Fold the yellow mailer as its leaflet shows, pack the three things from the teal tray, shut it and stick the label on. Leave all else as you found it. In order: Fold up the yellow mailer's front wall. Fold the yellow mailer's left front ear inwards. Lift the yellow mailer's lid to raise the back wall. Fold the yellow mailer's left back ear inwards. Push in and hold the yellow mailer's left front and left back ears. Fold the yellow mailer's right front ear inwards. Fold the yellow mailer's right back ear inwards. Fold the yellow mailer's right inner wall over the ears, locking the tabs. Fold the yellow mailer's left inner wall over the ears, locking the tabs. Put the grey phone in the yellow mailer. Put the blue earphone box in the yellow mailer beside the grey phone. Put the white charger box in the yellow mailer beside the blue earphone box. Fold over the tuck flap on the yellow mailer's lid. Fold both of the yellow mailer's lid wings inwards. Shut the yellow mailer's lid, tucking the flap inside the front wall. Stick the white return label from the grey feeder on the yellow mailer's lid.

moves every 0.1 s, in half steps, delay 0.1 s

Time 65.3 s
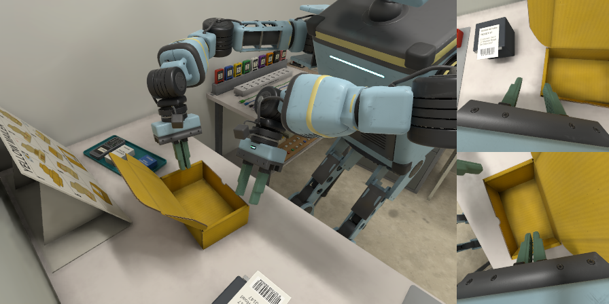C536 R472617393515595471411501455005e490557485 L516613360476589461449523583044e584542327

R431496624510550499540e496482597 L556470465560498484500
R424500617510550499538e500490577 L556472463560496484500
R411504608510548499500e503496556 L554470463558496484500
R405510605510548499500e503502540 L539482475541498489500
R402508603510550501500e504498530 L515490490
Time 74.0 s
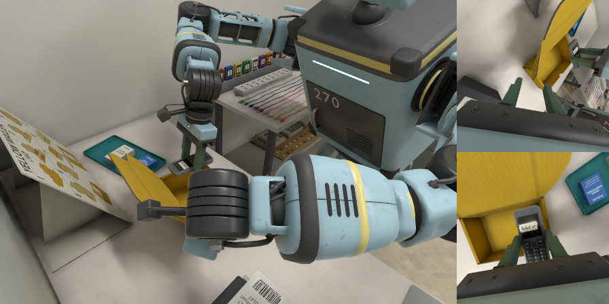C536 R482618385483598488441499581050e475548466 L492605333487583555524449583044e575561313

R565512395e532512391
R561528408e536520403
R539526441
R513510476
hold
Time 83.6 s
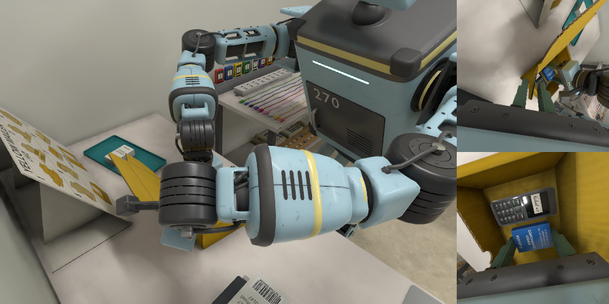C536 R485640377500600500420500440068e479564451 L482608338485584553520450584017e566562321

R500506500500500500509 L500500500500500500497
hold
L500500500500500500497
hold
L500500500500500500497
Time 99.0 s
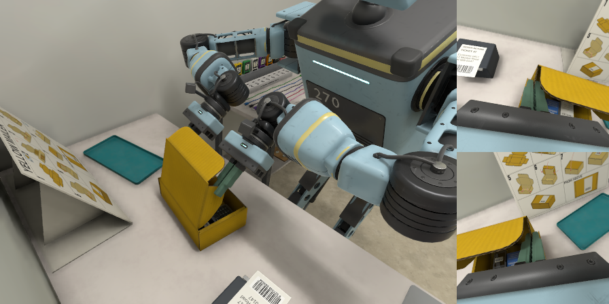C536 R469608392429555456450504586002e473575486 L496607357439559447432495573002e568569320

R531532518477494539500e510550519 L525534519461506541500
R527534519479488541500e515548522 L522536515458512538500
R524534515483486540500e515544522 L519536510458514534500
R520534514487484540500e515538520 L515536508458514532518e489538524
R515524508493488525500 L509524505468508520500e492534519
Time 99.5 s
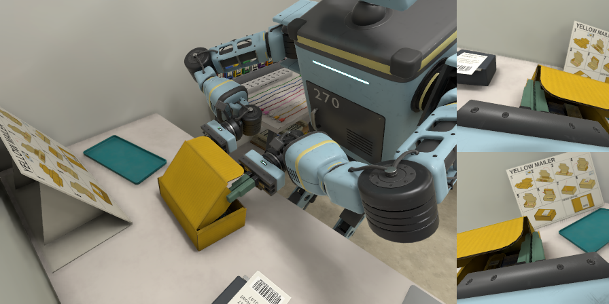C536 R474616398420512442441500581002e477588492 L503616361420515442441498581005e565577324

L502510502
L500502500
L502502502500500498500
L522512513519498473500
L548522530541496440500e523500475
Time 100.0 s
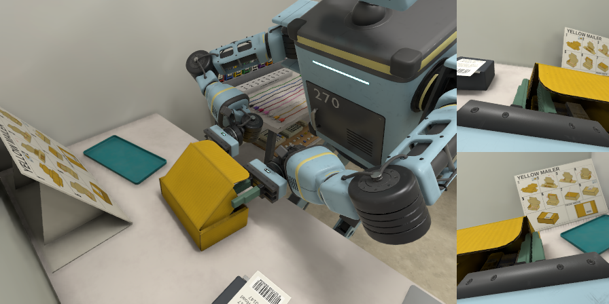C536 R476617398421508440439499579002e478589492 L505618362421518442441501581020e566580324

L557512517547500427500e537482457
L548488480541504430500e560464436
L540472452536508435500e575458428
L537464445534510437500e576450436
L537466445534510437500e568452449
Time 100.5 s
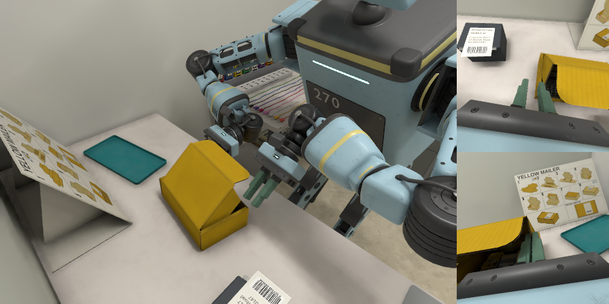C536 R476617398421508440439499579002e478589493 L518615357449578464448506585020e582571309

L535462445534510435500e554452463
L519462461522522451500
L484456486503542479500
L460460503490556501540
L453460508487562508540
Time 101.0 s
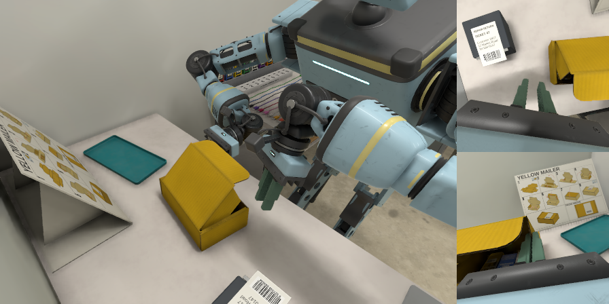C536 R476617398421508439439499579002e478589492 L518604349470594483478511597023e588562305

L453460508487562510540
L452458506487560510540e496476502
L447474529492562501538e479480511
L442498566502562486500
L437516593509562473500
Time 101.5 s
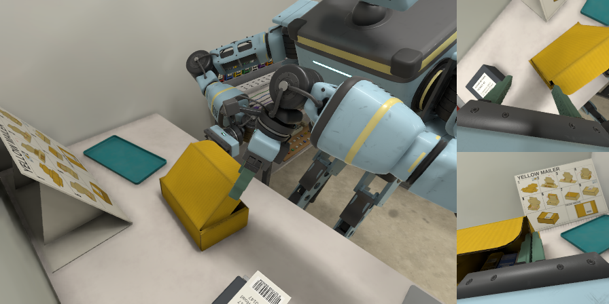C536 R476617398421508440439499579002e478589492 L504596357462592497534517592091e582557309

L436520601510560470500
L438520599510560470500
L442518594509558473500
L453514577507548479500e427498590
L475508542505526489500
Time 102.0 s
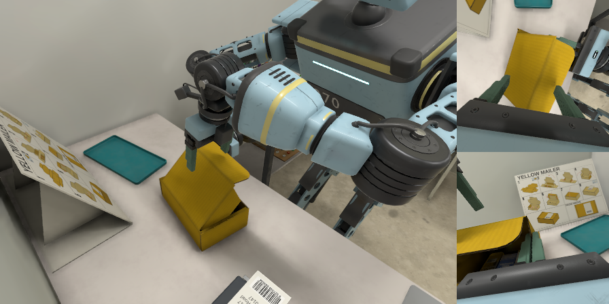C536 R476617398421508439439499579002e478589492 L488602382492598519578494562091e557559332

hold
hold
hold
hold
hold
L498500498
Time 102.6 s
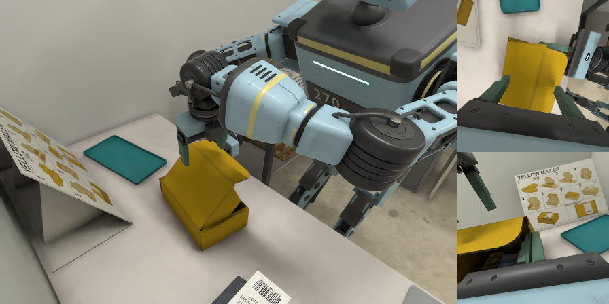C536 R476617398421508439439499579002e478589492 L487602383494598520580493559091e556559333

hold
hold
R500500500500500500500
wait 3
R498500500500500500518 L502506500
L511526505
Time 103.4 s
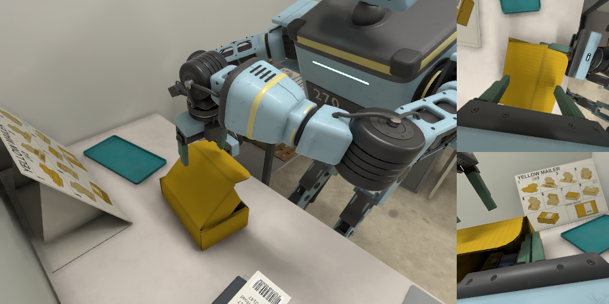C536 R476617398421508439439499579002e478589493 L487602383493598520580493559091e556559333

R502502502503500496500 L519544508500500498497
R520512516519502473500e507510519 L515534506
R538520531536504451500e512520531
R538516542547500446500e513514537
R506498546557486460500e504484550
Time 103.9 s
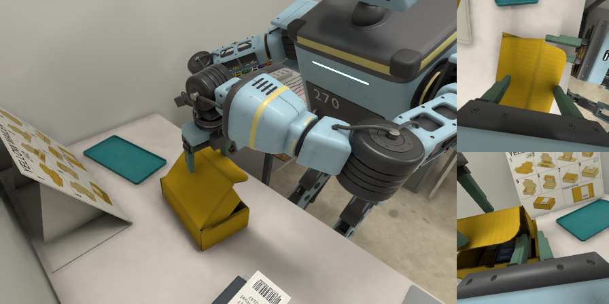C536 R481619404428543446439497579020e479592498 L490608384494598519580493560088e557563332

R470482552565474475500e499460559
R455474556566470481500e492440549 L502504500
R455470556566470481500 L504512501
R457470556568468481500 L506520503
R447480527565456492500 L504518503
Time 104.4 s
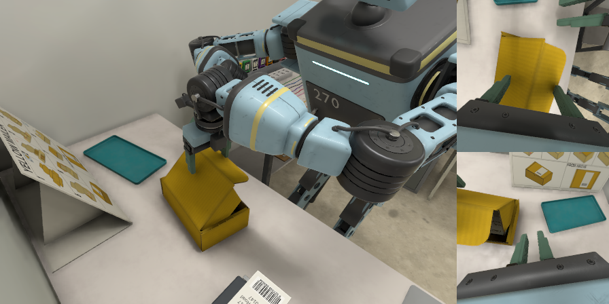C536 R471613418450581470419469549020e477576509 L491610384494598520580493560088e557564331

R432498474556434511500
R423512437549416522540
R420516426546410526540e484482440
R418516424544410529540e486474437
R420514426542412529535e488468439
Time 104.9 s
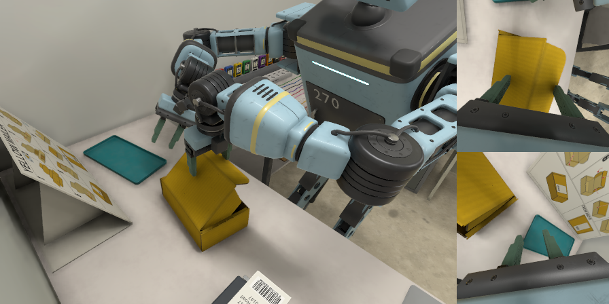C536 R451614404453585475422447467055e473569495 L491611385494598520580493560088e557565331

R432516426540412525500
R475522431526410511500
R518528435514408496500
R535530441507410489500
R537528443506416487500
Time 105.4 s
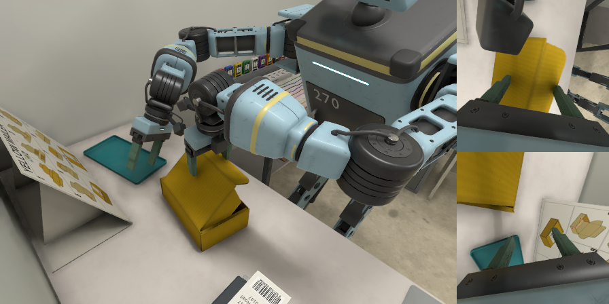C536 R447620386474588460479455413075e472568485 L491611385494598520580493560088e557565331

R533526445507420489500
R534526447507420489500
R532524450507422489500
R532522452505426489500e517514411
R530522454505430491500e523508400
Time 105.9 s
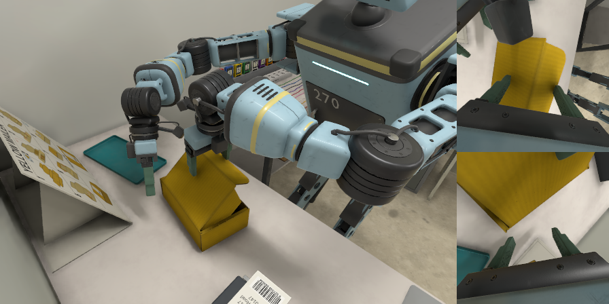C536 R456626372514591461538459417075e475573466 L491611385494598520580493560088e557564331

R532522468503450494500
R537524487
R538524501 L500508500493500509500
R539524505 L498522498484502520494
R531516502 L495528495478502531500
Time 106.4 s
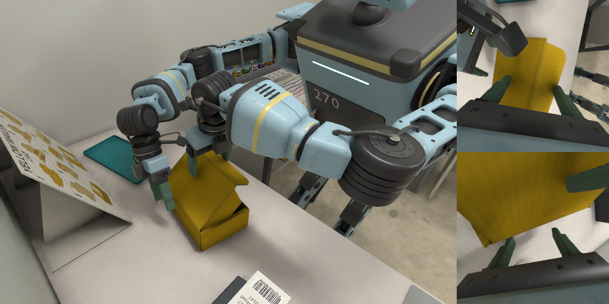C536 R466633368524591467554459427075e477576460 L491613385488598514581501559082e558565330

R514506502 L491522489473500538487
R506504503 L487512490474500536500e509486489
R504502503 L485506490480500529486
R504502503 L487502492486500518500
hold
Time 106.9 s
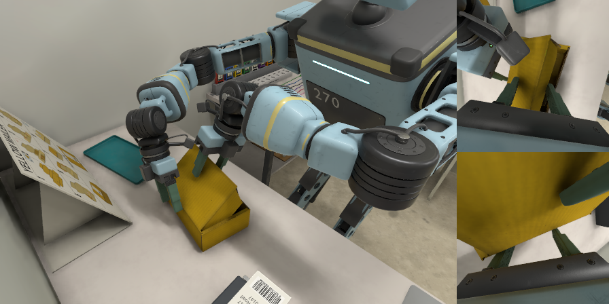C536 R468633369524591467554459426075e477576461 L488616383462592495576534556055e560563328

hold
hold
L505518505498502502500
L510534515498504502497
L512538515503504496500
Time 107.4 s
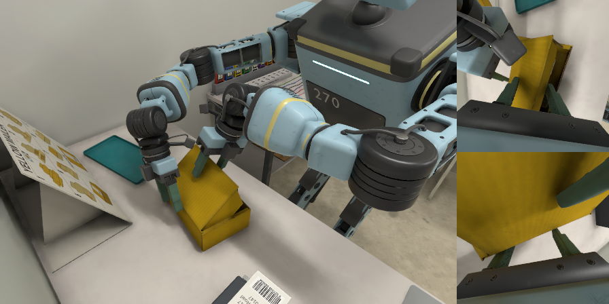C536 R468633369524591467554459426075e477576461 L489619384460591495576537554053e560564328

L514534512510502485497
L518524512520500469500
L520514516529500460522
L516512512522500469500
L509516507
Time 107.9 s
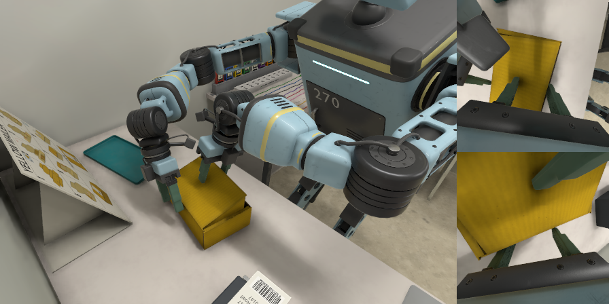C536 R468634369524591467554459426075e477576461 L493623387480598509581511557070e560569329

L505522505
L504530503
L502530502
L502526502
L502516502
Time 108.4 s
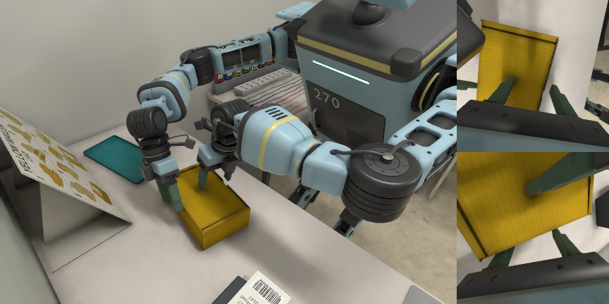C536 R468633369524591467554459426075e477576461 L494629388480598510581510557072e560572329

Le498500500
hold
hold
L512470480496498501500
R498496500 L524428455487494510460
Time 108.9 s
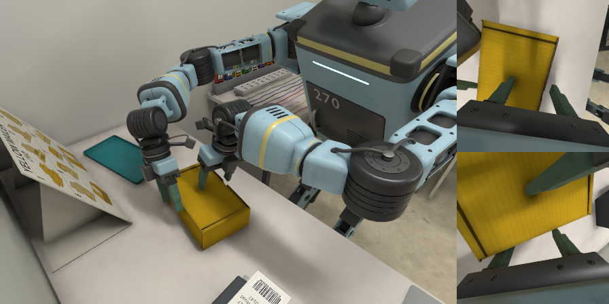C536 R468634369524591467554459426075e477577462 L495627386480598508581512558072e560570328

R494468501497500494500 L532424421477490521460
R488442502495500489500 L543454396465486529461
R485430508492500487500 L547474381460486533500
R486434518492500487460e491476521 L547480379458486536500e571474442
R493452541492498487460e488484546 L549486379458484536500e572482448
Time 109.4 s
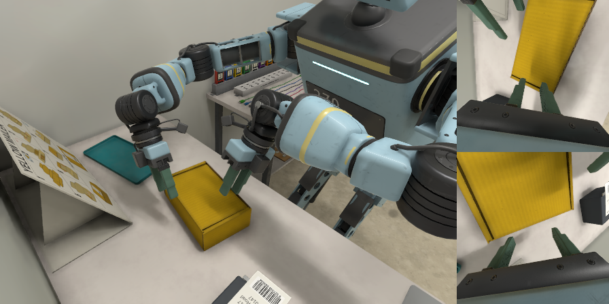C536 R466620371532587463550451429065e475573464 L506614359455586475565551556030e576560312

R500472561492498487460 L553490382458484534500
R505490570492500485460 L564500389456486534500
R506498566492500487464 L576510398456486536500
R505502542497500490500 L585522404456486536500e571536471
R504502514499500496500 L584524417460486533500e564538478
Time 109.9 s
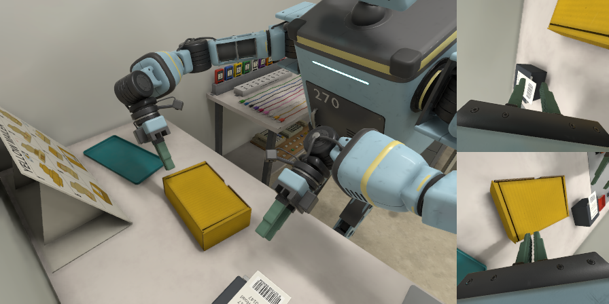C536 R466616387542580458544441432000e473575481 L525615331439550439535586536030e597564301

L552514449475492521500
L518504484
hold
R498500502
hold
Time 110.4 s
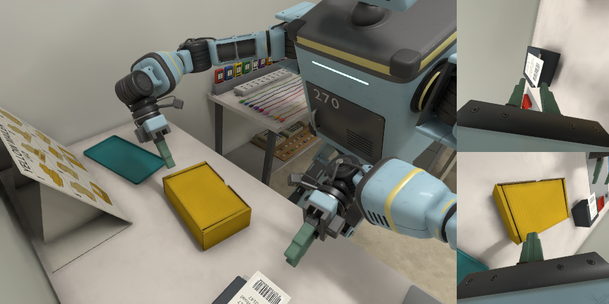C536 R466616387542580458544441432000e473575481 L531617324437537432526593527030e602567300

L500502498
L495508495
L485520490
L478528483500500500490
L475528479
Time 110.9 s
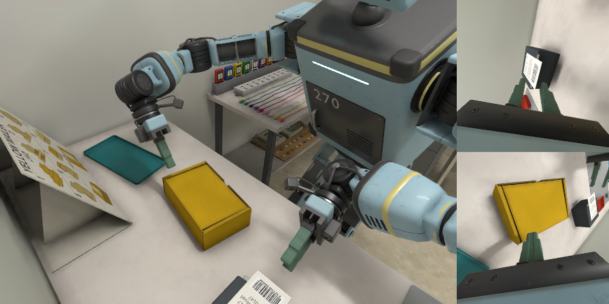C536 R466616387542580458544441432000e473575481 L529621322437538432526593527022e602569300

L473522475
L472516473500498500500e492498503
L479508478e494494501
L489498489
R500502500 L498494498
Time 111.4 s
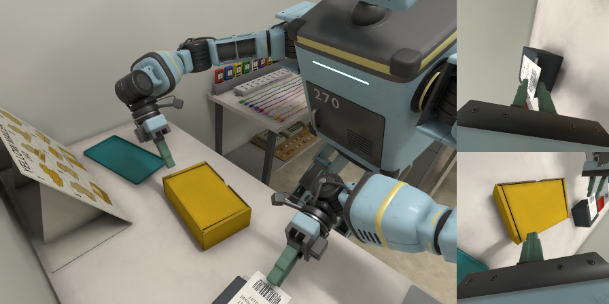C536 R466617387542580458544441432000e473575481 L523625317438538431526593527020e601569300

hold
hold
L500500500500500500480
hold
hold
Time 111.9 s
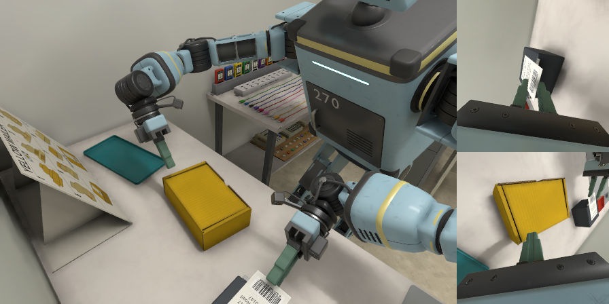C536 R466616387542580458544441432000e473575481 L523624317438538431526593528006e601569300

hold
hold
hold
L502492504
L502472504
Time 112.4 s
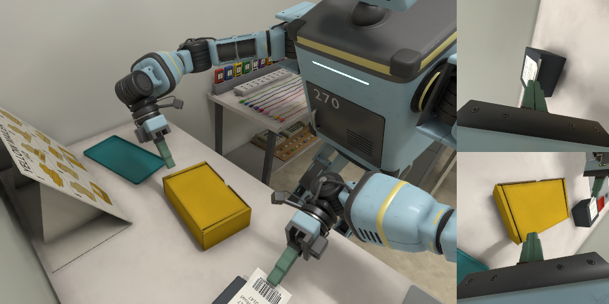C536 R466617387542580458544441432000e473575481 L523623316438537431524593528000e601568300

L499430508e507458495
L490400513e500444498
L469416542500502500500e463454511
L449454575502506500500
L440488594500508498500
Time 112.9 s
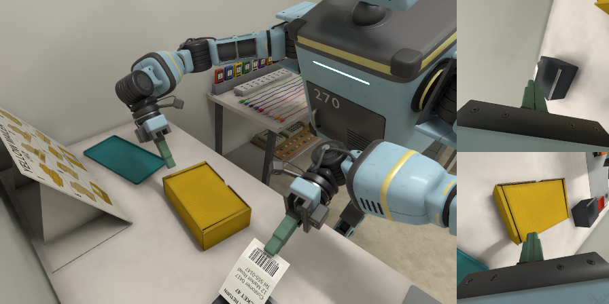C536 R466617387542580458544441432000e473575481 L517604326436538433526593528000e594559302

L439510603500510498500e396516556
L443518608500510500500e399518563
L448514612500510500500e406520569
L452512613502510498500e415522573
L454508613502510498500e423522578
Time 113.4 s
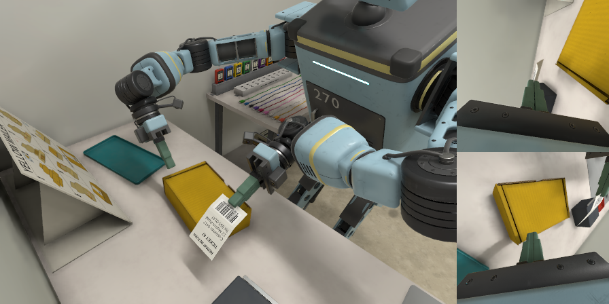C536 R466617387542580458544442432000e473575481 L502608354431539439530592526000e568564319

L454506615500510500500e430516582
L456508615500512500500e437516587
L456506616502512500500e445514588
L461506608502510500500e454514583
L476504568
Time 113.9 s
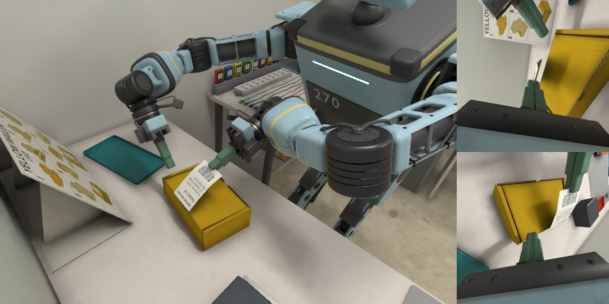C536 R466616387542580458544441432000e473575481 L490609385426540446533591524000e551568342

L491502521
L498498498500502500500
hold
L502502500
L502516500
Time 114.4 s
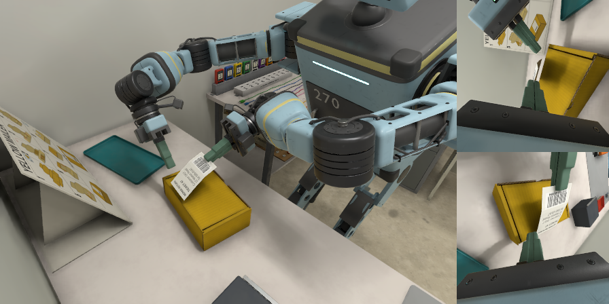C536 R466616387542580458544441432000e473575481 L489609388425541447533591523000e550569344

L502530500
L504536499
R502502498 L506534503
R514512482 L509534507
R526524466 L511532507
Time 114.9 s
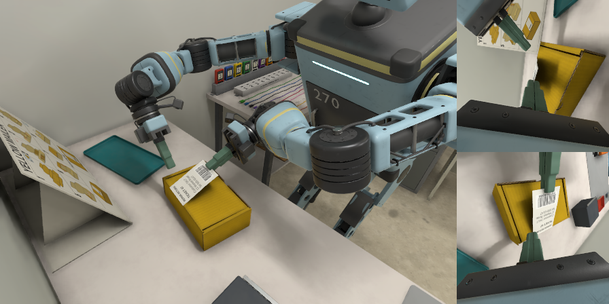C536 R467617385542580458544441432000e473575480 L490618388425541447533591523000e550574346

R531530460 L511532505
R529530462e504510471 L509532505e499514508
R519534475e504510481 L504520503
R507536491e505514493
R498526500
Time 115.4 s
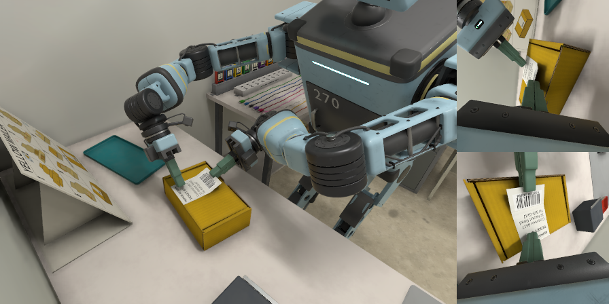C536 R473625378542580458544441432000e475579475 L492624389426541447533591523000e550577347

hold
R498514502
hold
L500500502500500500520
hold
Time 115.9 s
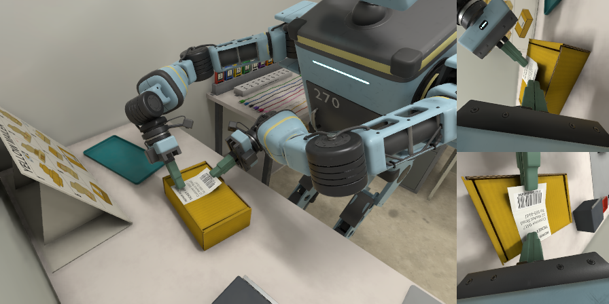C536 R473626378542580457544441433000e475579475 L492624389426540447533591523006e550577347

hold
hold
hold
hold
L500502502
L511500509
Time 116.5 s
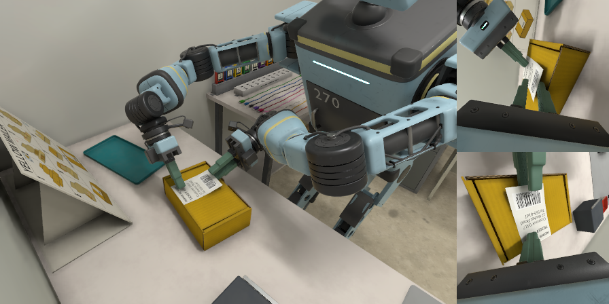C536 R473626378542580457544441433000e475579475 L492624390425540447533592523020e550577347

L524498517
L531486522
L522474515504502498500
L489472489519506488500
L453478462533510478480
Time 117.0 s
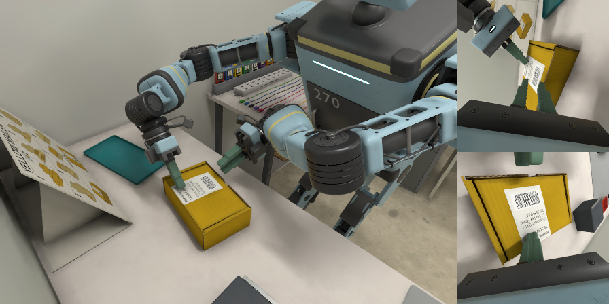C536 R473626378542580457544440433000e475579475 L497619393426546451537589528020e551576345

L433490446543512472500e541474414
L428506443545512472500e544484422
L435528450545514474500e542502438
L449544460543512476500
L471544478528508484500
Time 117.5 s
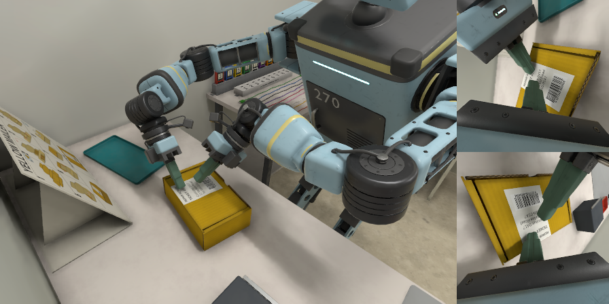C536 R473626378542580457544441433000e475579475 L480623380436575483559562552000e562574328

L493536493
L518524512
L538518525
L551518534
L555522537
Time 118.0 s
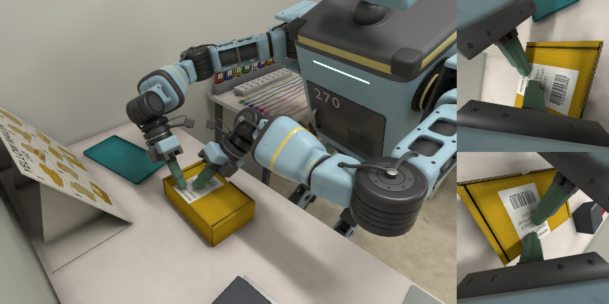C536 R475625378543580457544440433000e475579475 L484625382436576487560560553000e563578327

L555522535e500510502
L553520536e497508506
L538520525
L520518514
hold
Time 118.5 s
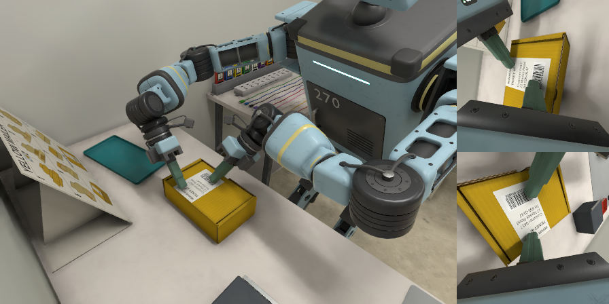C536 R474626378543580458544440433000e475579475 L492626388436575487559560553000e563579327

hold
R478466519 L523474493506502481500
R465424541500502502540 L539436475512502470500
R457414570500502502540e490454560 L542428436514500470500
R452440597500500502540e494464575 L548454405512500468540
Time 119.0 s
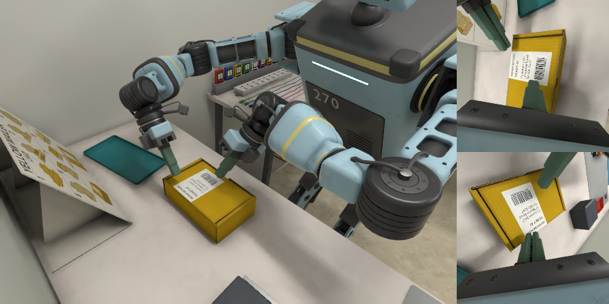C536 R468614386542580458544441432017e473574482 L499616382448585493569546556000e568572320

R445458608500500500533e501476583 L548468389512502468540
R447468604e503484570 L546472385512502468540
R466478565 L544470385512500470536
L543472396513500472500
L528482434508502483500
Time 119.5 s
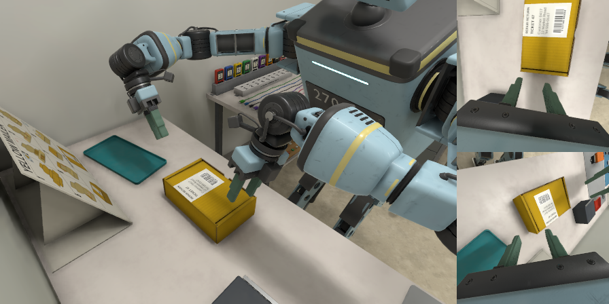C536 R457606406542580457544441432050e473570496 L511608352473596503579520558050e588565305

L511496474
hold
hold
hold
hold
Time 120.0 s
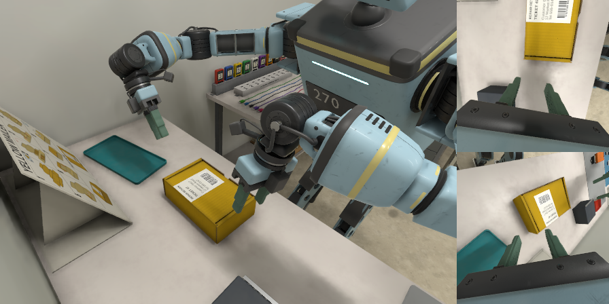C536 R457606406542580458544441432050e473570496 L513607349476597504580517558050e589565304

hold
R500502500 L500502502
hold
hold
hold
hold
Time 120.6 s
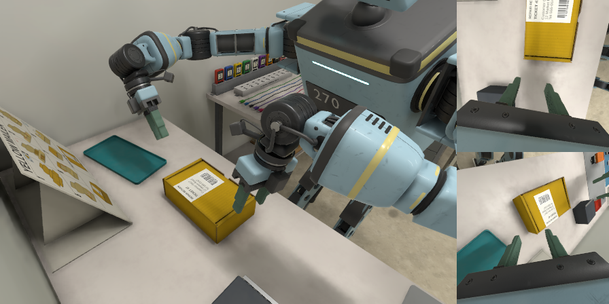C536 R457607406542580458544441432050e473570496 L513608349476597504580518558050e589565304

hold
hold
hold
hold
hold
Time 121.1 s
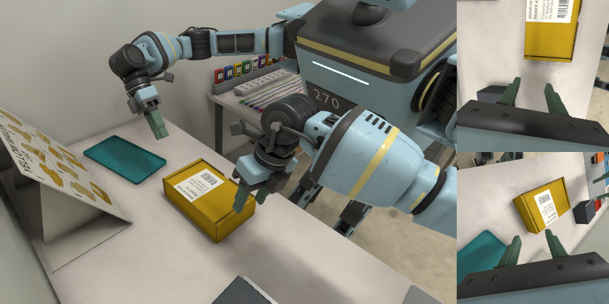C536 R458607406542580458544441432050e473570496 L513608349476597504580518558050e589565304

done
